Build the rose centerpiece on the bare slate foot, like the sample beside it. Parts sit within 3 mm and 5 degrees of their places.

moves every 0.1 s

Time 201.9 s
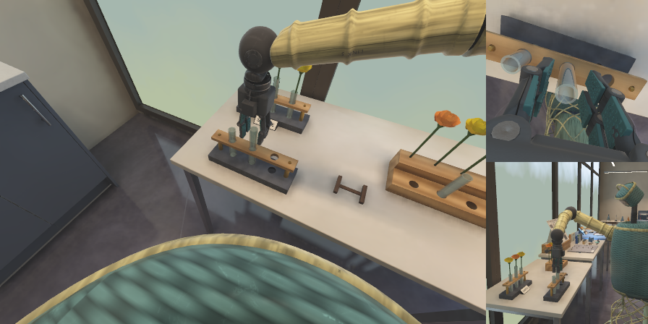C552 R509605365499600500588501452045e615518316

R502471499
R512475497
R524483494
R537493491
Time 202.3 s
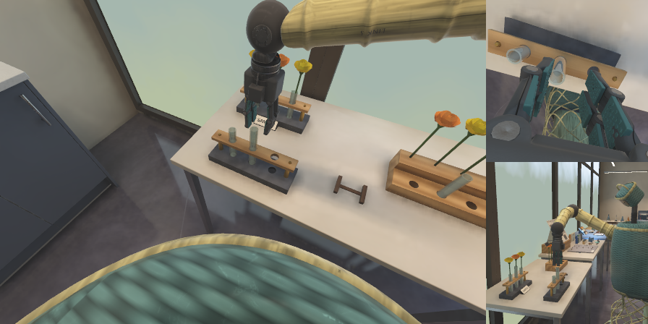C552 R514595364499600500588501452045e620514310

R546500489500500499500
R550503488
R550504488
R550504488
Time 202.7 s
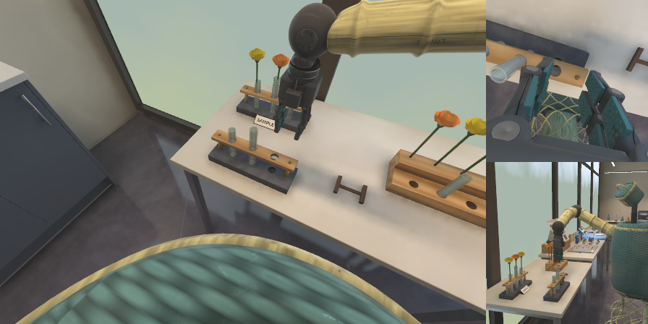C552 R535595359499600500588501452044e637516298

R550504488
R549504488
R549504488
R550504488
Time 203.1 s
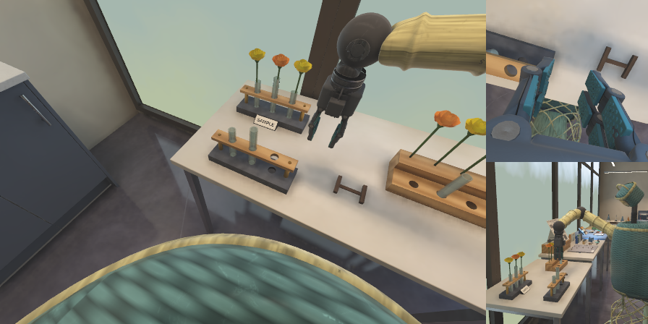C552 R558597353499600500588501452044e652520281

R550503488
R549503489
R549504489
R549504488
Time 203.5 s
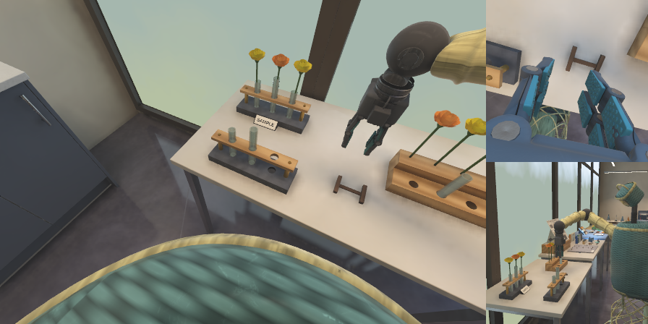C552 R580599348499600500588501452044e664525264

R550504488
R549504488e519517462
R549504488e517518462
R550504488e515516462
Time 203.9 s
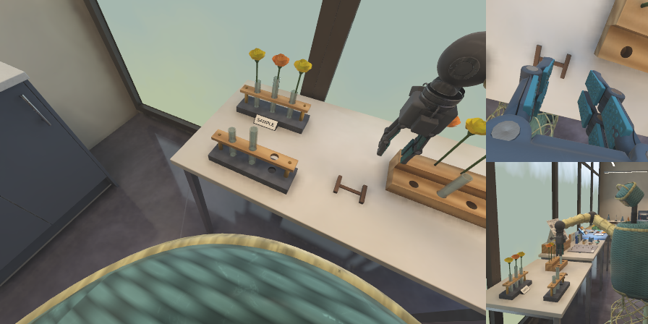C552 R602601342499600500588501452045e673533246

R549503489e512514465
R548504489500500499500e511514465
R549504489e509514466
R549504488e507514468
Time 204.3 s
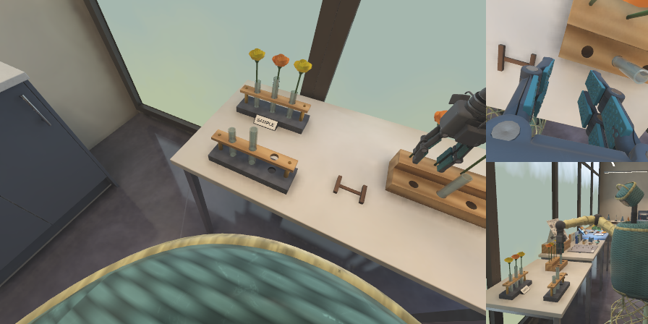C552 R624603337499600500588501452045e678539230

R549503488e506515470
R545503490
R540503491
R529502493
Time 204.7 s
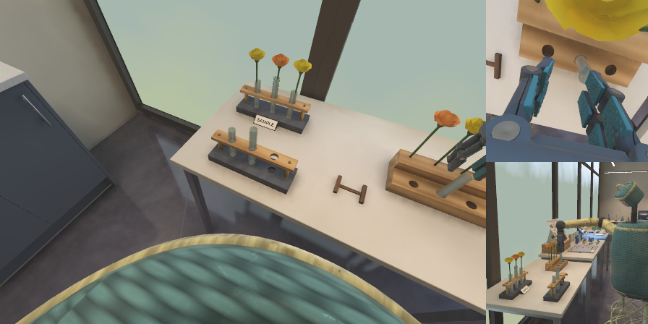C552 R645605332499600500588501452044e680545217

R519501496
R508500499
hold
R499499500
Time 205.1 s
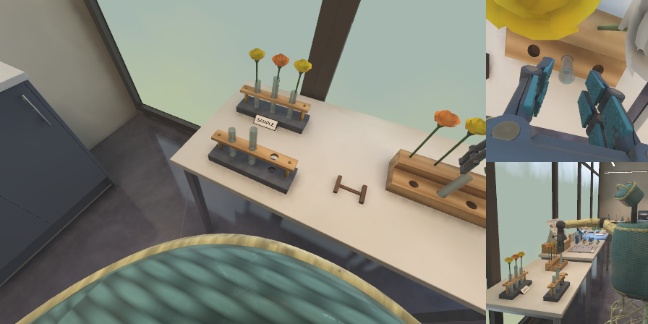C552 R650605331500600500588501452044e681546215

hold
hold
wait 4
R499504500
R499510500
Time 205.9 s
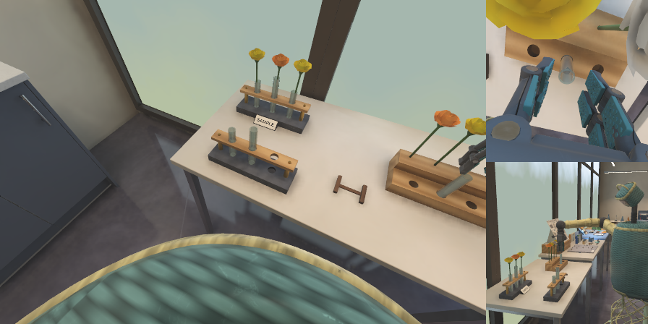C552 R650606331500600500588500452044e681546215

R499516500
R499521500
R499521500
R499519500
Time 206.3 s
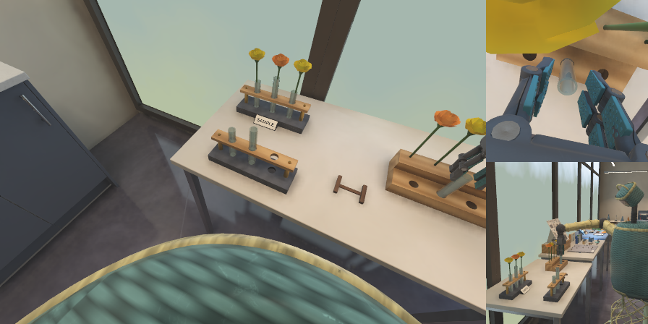C552 R650614331500600500588500452044e681549215

R499516499
R499512500
R500505500
hold
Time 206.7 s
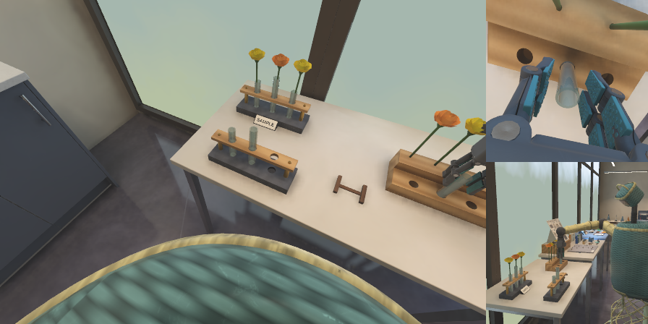C552 R650620331500600500588500452045e681550216

R499499500500500500460
R499500500500500500460
R499500500500500500460
hold
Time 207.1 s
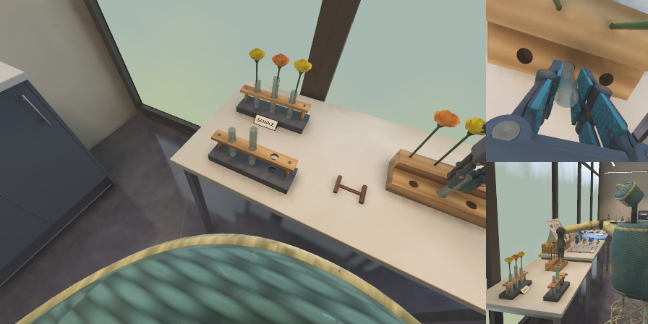C552 R650620331500600500588500452021e681550216

hold
hold
R500492501
R500483501
R499470500
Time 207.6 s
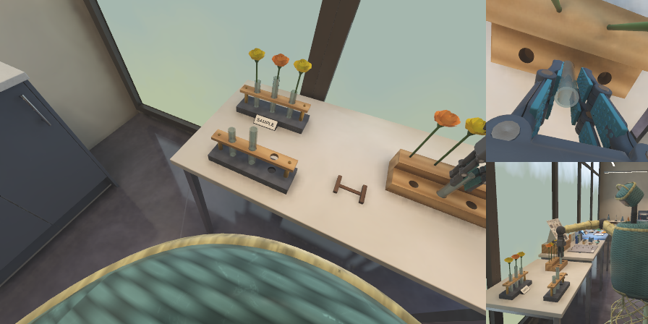C552 R650616331500600500588500452021e681549215

R499461499
R498461500
R495467501e499494502
R484476504500500499500e498492509
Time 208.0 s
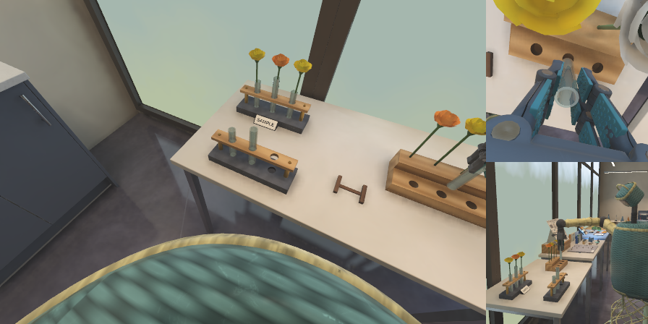C552 R649600331500600500588501452021e681545215

R471484506e497488515
R458489509
R451493510
R448496511
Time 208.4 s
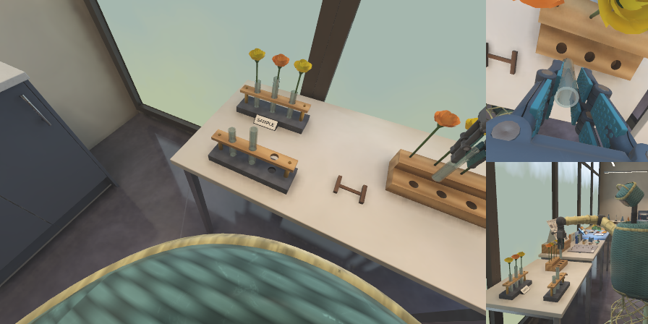C552 R632595334501600500588499452021e679539224

R448498511
R447498511500500501500
R447497511e490487535
R448497511
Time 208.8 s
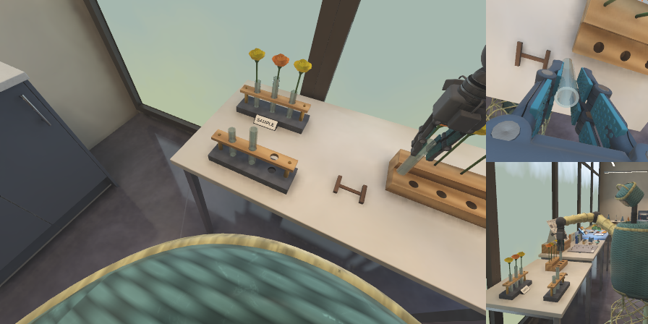C552 R609594339501600500588499452021e675531239

R448498511
R448498511
R448498511
R448498511
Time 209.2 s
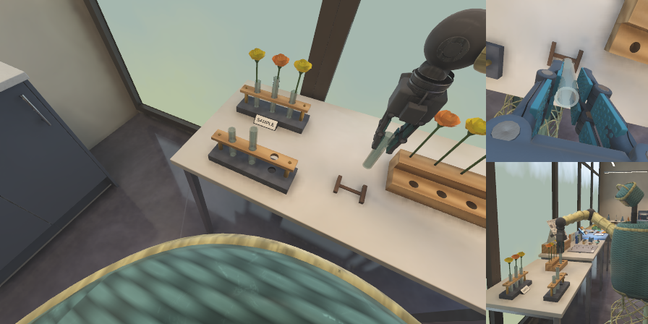C552 R587593344501600500588499452021e667524256

R448498511e478488540
R448498511
R448498511
R448498511
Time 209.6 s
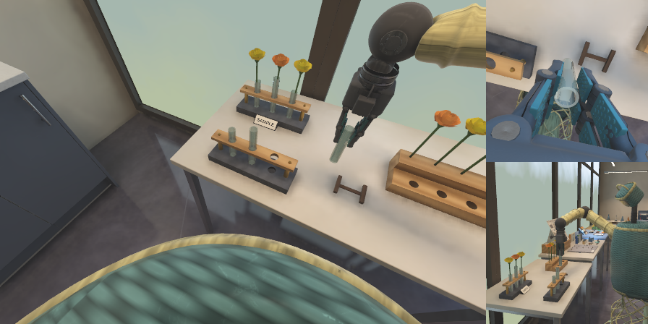C552 R564592349501600500588499452021e655518274

R448498511
R448498511
R449497511
R452498510
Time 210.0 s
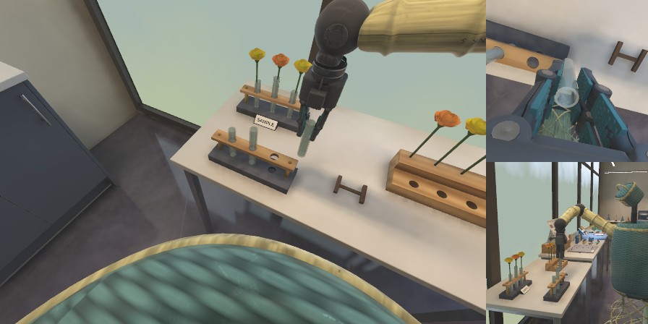C552 R541591354501600500588499452021e640512291

R457498509
R468498507
R480499504
R491500501
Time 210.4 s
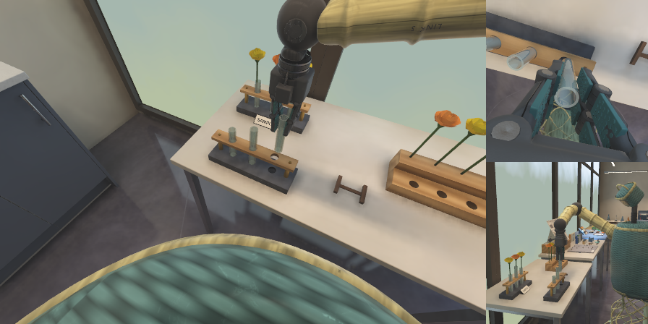C552 R526591357500600500588500452021e629510300

hold
R500499500
hold
hold
hold
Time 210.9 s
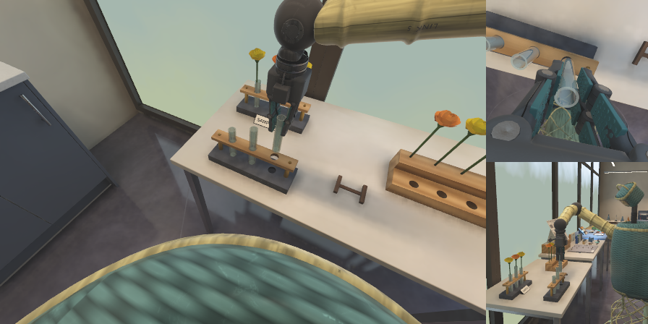C552 R525591357500600500588500452021e629510301

R501500500
hold
hold
hold
R499505498
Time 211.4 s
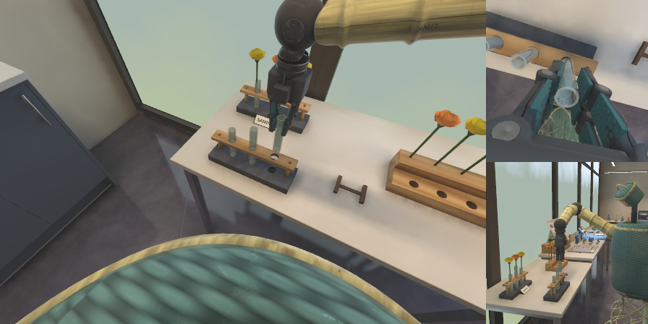C552 R526591357500600500588500452021e629510301

R499511497500500501500
R499514498
R499514499
R499514499
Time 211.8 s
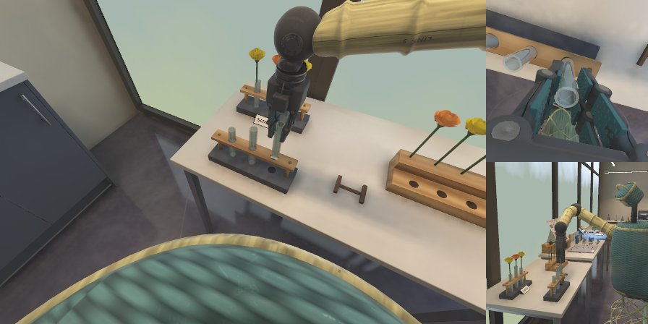C552 R525596356499600500588501452021e629512302

R499513499
R500515500
R500521500
R500524500
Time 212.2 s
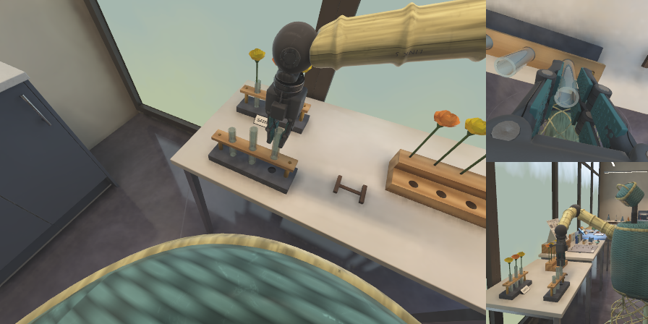C552 R525602356499600501588501452021e629515304

R500524500
R500523500
R500523500
R500521500
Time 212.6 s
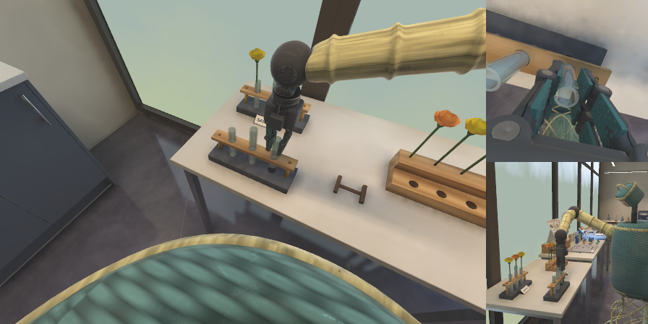C552 R525610356499600500588501452021e629518306

R500518500
R500516500
R500516500
R500516500
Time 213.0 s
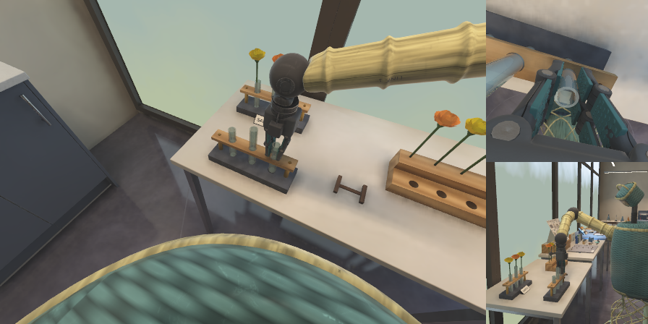C552 R525616356499600500588501452021e629521308

R500514500
R500510500
hold
hold
R501507500
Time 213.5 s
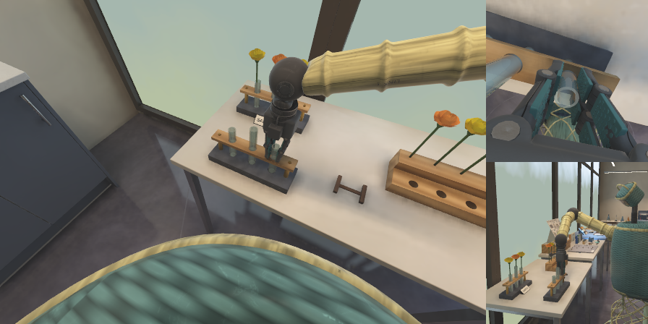C552 R525617356499600501588501452021e629521308

R501504500
R501502501
R500501500499500500523
R500501500
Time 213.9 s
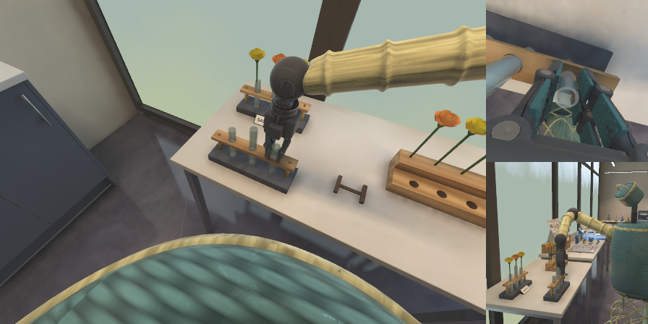C552 R525617356499600500588501452031e629521308

hold
hold
hold
hold
R500492500
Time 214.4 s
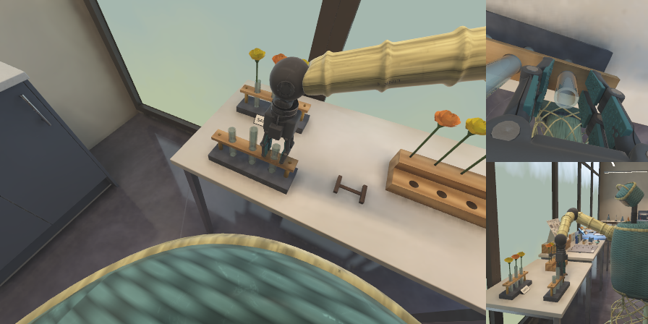C552 R525617356499600500588501452044e629522308

R500483500
R500474500
R503471499501500500487
R516476498502500499500
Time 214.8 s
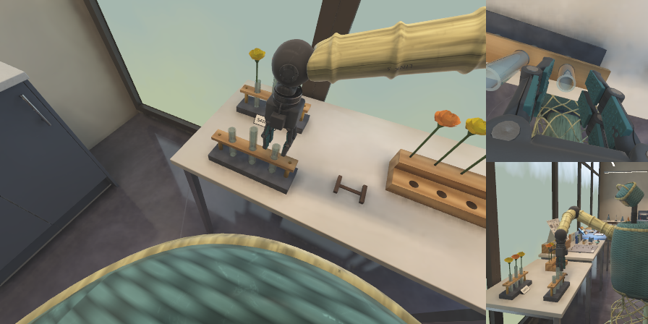C552 R526607356499600501588501452040e630517304

R530484495503500498500
R542494493504500497500e530499470
R551500492505500497500
R554503492506500496500
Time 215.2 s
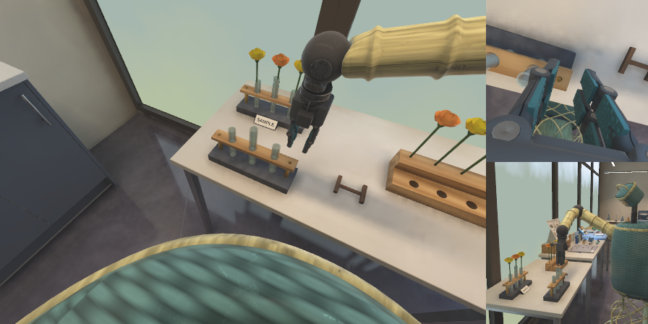C552 R544603353502600507588501452031e643515291

R554503491506500496500
R553503491506500496500
R553503492506500496500
R553503492506500496500
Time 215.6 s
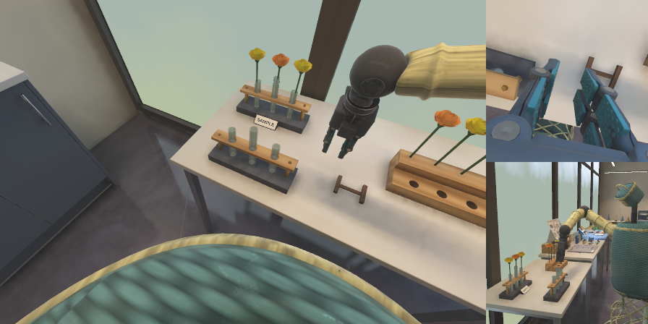C552 R568605349508598517588501453031e657518272

R553503491506500496500e528514455
R554503491506501496500e527516453
R554503492506501496500e524517453
R553502492506500496500e522518451
